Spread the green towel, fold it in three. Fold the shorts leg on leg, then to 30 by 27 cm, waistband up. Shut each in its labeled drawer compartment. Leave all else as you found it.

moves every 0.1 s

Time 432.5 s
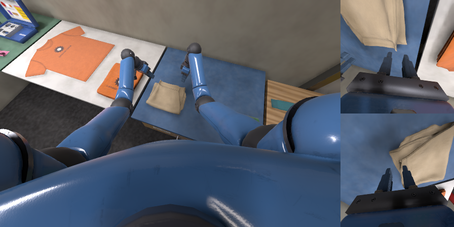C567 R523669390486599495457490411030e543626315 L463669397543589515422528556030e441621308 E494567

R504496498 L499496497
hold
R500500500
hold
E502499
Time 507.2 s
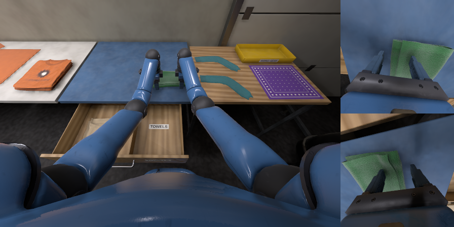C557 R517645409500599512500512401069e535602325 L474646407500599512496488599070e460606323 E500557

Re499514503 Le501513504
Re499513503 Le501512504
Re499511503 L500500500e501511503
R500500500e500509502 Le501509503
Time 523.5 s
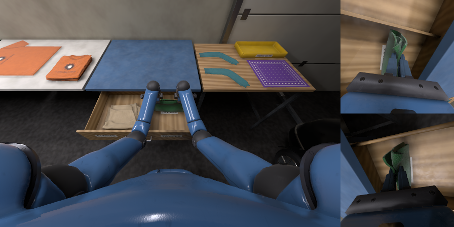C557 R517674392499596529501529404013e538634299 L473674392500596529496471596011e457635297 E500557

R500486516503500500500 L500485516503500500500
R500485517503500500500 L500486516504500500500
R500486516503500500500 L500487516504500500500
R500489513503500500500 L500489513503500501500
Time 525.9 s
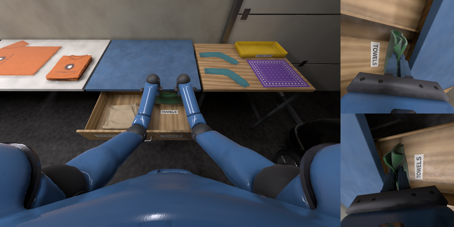C557 R516667401499594534501534406012e537629305 L473667401500594535496465594010e457630304 E500557

hold
hold
hold
hold
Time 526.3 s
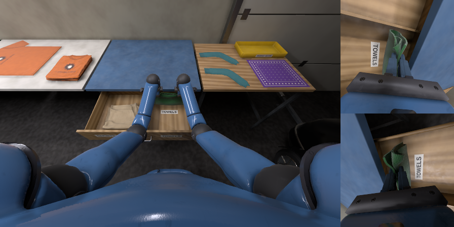C557 R516667401499594534501534406012e537629305 L473667401500594535496465594010e457630304 E500557

R500502501499500499500 L500501501499500500500
R500504502497500499500 L500504502497500500500
R500506503495500500500 L500507503496500500500
R500508503494500500500 L500509503495500500500
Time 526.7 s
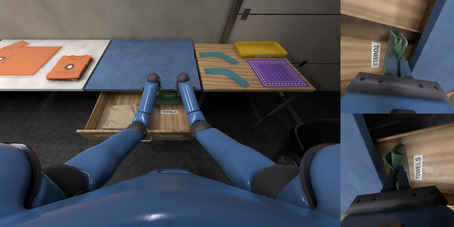C557 R517669402500596529501529404012e537626308 L473669402500595530495470595010e458628306 E500557

R500509502494500500500 L500508502494500500500
R500509501494500500500 L500508500493501500500
R500508500494500500500 L500508499494501500500
R500507498494500500500 L499508498494500500500
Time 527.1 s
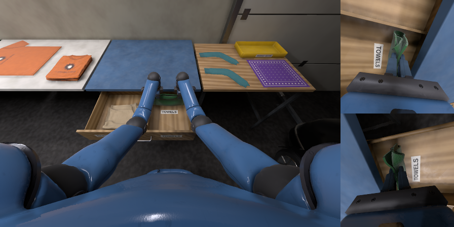C557 R516673402500598520501520402012e536621313 L473673402500598520496480598010e458623311 E500557

R500507497495500500500 L499507497495500500500
R500507496496500499500 L500507496496500500500
R500506492497500499500 L500507492497500500500
R500506487498500500500 L500506488498500500500
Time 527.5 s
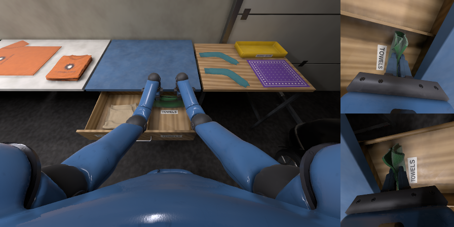C557 R516677399501599515501515401012e536619314 L473677399500599515496485599010e458621312 E500557

R500506486 L500505486
R500504487 L500504486
R500503487 L500503486
R500503487500500500500 L500503486
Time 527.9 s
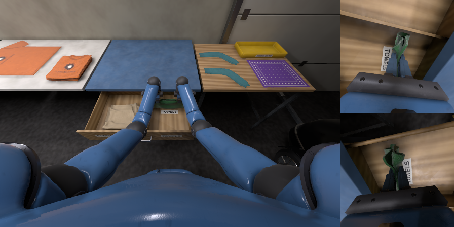C557 R517678394500599515501515401012e537625309 L473678393500599515496485599010e458627307 E500557

R500503487501500500500 L500503487
R500503487 L500503488501500500500
R500504487 L500503487
R501504487501500500500 L500504487
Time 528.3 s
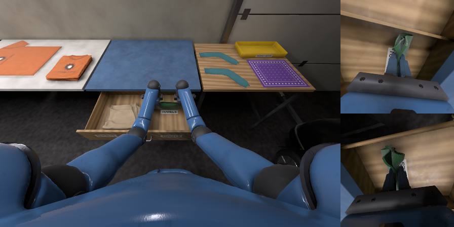C557 R516680388500599516501516401012e537630303 L473680388500599516496484599010e457632301 E500557

R501504488 L500504488501500500500
R500504488501500500500 L500505488
R500505488501500500500 L500505488501500500500
R500505488501500500500 L500504489501500500500
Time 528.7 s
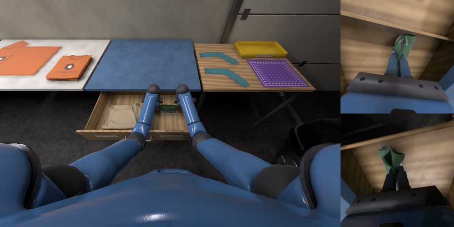C557 R517682383500598518501518402012e538635297 L473682382500598518496482598010e456636295 E500557

R500504491501500500500 L500504491501499500500
R500503493 L500503493
hold
hold
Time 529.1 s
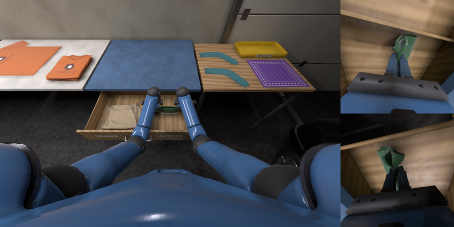C557 R517683380500598519501519402012e539637293 L473683380500598518495482598010e456638292 E500557

R500500500
hold
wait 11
R500502497501500500500 L499502497501500500500
R500505494 L499505494
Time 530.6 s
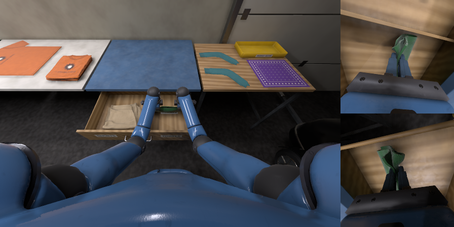C557 R517684380500598519501519402012e539638293 L473684379500598519496481598010e456639291 E500557

R500508491 L500508491
R500509490 L500510489501500500500
R500511488501500500500 L500511488
R500511488 L500511488501500500500
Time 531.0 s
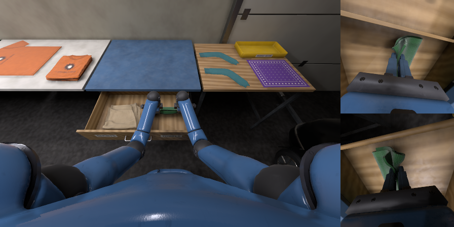C557 R517688376500598520501520402012e540641288 L473688375500598520496480598010e455642286 E500557

R500511488 L500511489
R500510489501500500500 L500511489501500500500
R500512488 L500512488
R500512488 L500511488
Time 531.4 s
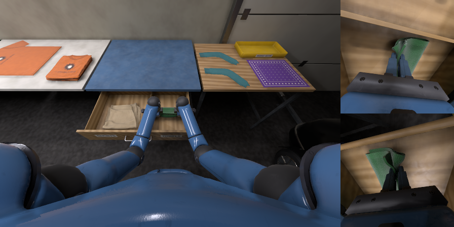C557 R517694370500598521501521402012e541644282 L473693370500598521496479598010e454645280 E500557

R500511488499500500500 L500511488499500500500
R500511488 L500512489
R500512489 L499512489
R500512489499500500500 L499511489
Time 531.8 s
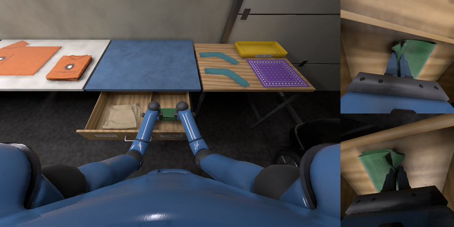C557 R517699365500598521500521402012e542646278 L473699365500598521496479598010e453646276 E500557

R500509491 L500509491499500500500
R500506494 L500506494
R501503497 L500504496
hold
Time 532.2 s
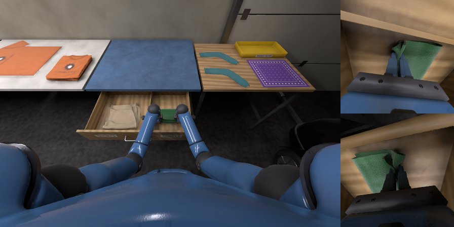C557 R517702363500598520500520402012e543647275 L473702362500598520496480598010e453647273 E500557

hold
R500500499
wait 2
R500500500500500500522 L500500500500500501524
hold
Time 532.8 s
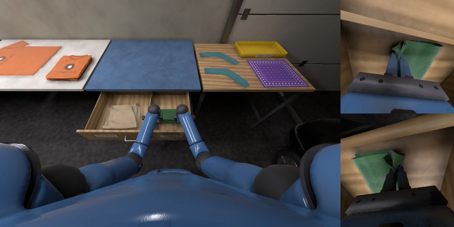C557 R517702362500598520500520402012e543647275 L473702362499598520496480598010e453647273 E500557

hold
hold
hold
hold
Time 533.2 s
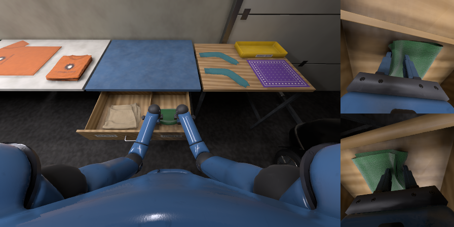C557 R517702362500598520500520402034e543647275 L473702362499598520496480598034e453647273 E500557

hold
hold
hold
R500499497498499500500 L500499497498500500500
R501499492495499500500 L500499492495500500500
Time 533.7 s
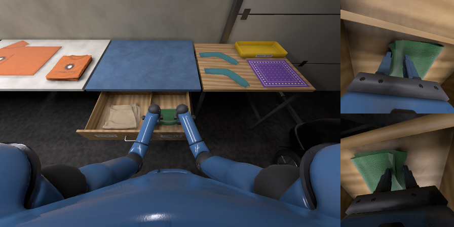C557 R517702361500598518501518402034e543647275 L473702361499598518496482598034e453647273 E500557

R501499487492500500500 L500499487492500500500
R501499483490500500500 L500499483490500500500
R502499482489500500500 L500499482489500500500
R503498482488500500500 L500498482489500500500
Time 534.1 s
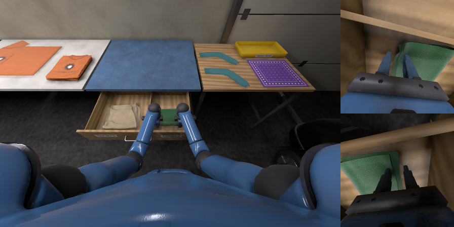C557 R517702355500600505501505400034e543646277 L473702355499600505496495600034e453647275 E500557

R504498483488500499500 L499498483488500500500
R504498484488500500500 L498498484488500500500
R504497488490500500500 L499497488490500500500
R503495492492500500500 L499495492492500500500
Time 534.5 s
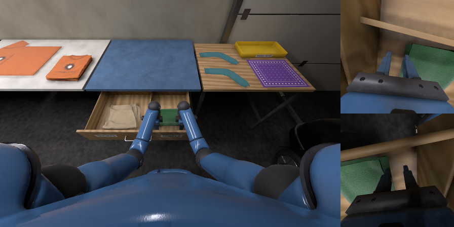C557 R519700348500599486501486401034e543645279 L473700347499599486496514599034e453646278 E500557

R501491496 L499491496
R499487500501500500500 L500487499501500500500
R499483501503500500500 L501483501503500500500
R499479500503500500500 L501479501503500500500
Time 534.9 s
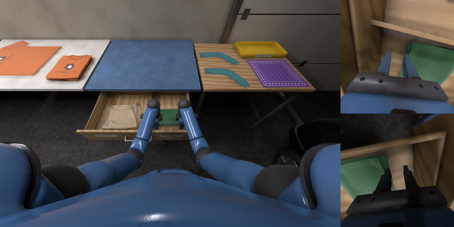C557 R519694348500599487501487401034e543645280 L473694347500599487496513599034e454646278 E500557

R499479501504500500500 L500479501504500500500
R499481502505500500500 L500481502504500500500
R499483503506500500500 L500482503505500500500
R499483504506500500500 L500483504507500500500
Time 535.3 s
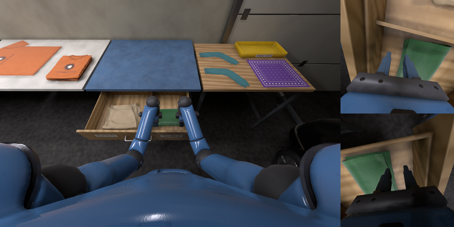C557 R519686349500600495501495400034e543646278 L473685348500600495496505600034e453646277 E500557

R499483505507500500500 L501483505508500500500
R498483506508500500500 L501483506508500500500
R498483507507500500500 L501483507507500500500
R498483507507500500500 L500483507507500500500
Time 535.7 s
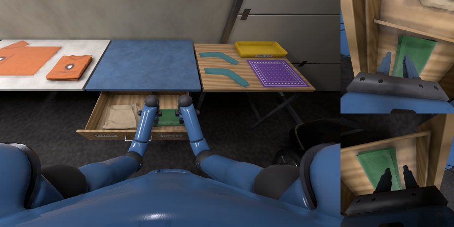C557 R518678352500600506501506400034e543646277 L473678351500600507496493600034e453647275 E500557

R499483508508500500500 L500483508508500500500
R499483509508500500500 L501483509508500500500
R498483509507500500500 L501483509507500500500
R498484510507500500500 L501484510507500500500
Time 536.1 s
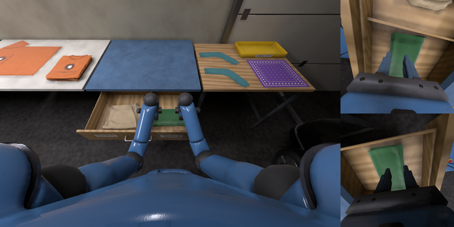C557 R517671355500599517501517401034e542646277 L473671355500599517496483598034e454647275 E500557

R498487509506500500500 L500487509506500500500
R498490507505500500500 L500490506505500500500
R499494503 L500494503
L500498501
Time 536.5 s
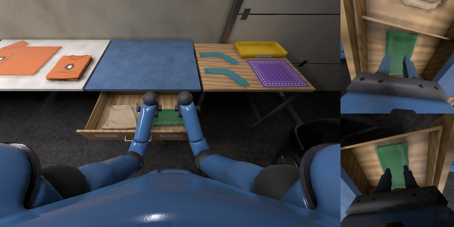C557 R517667358500597524501524403034e542646277 L474667357500597524496476597034e454647275 E500557

R500499500
hold
R500500500500500500516 L500500499500500500466
R502498500501500500500 L497498495502500500500
R503495501502501500500 L494495490504500500500
